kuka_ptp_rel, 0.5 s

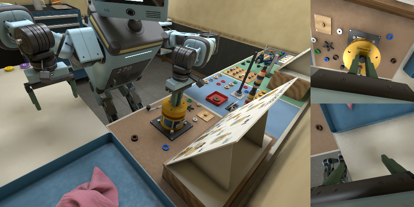R joints 68 128 -22 131 124 -82 20, 295 -439 211, 0 0 -100, 0 -100 0, 110. L joints 134 6 -88 85 -80 94 -102, 501 -36 140, 0 0 -100, -1 -100 0, 19. Torso joints 290. Base. Camera 862 -513 577, -57 55 -61, 66 75 6

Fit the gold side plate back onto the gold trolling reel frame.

L: PTP_REL {A1 -0.99, A2 0.08, A3 -0.66, A4 0.36, A5 -0.90, A6 -0.88, A7 0.11}
L: GRIP(9.6)
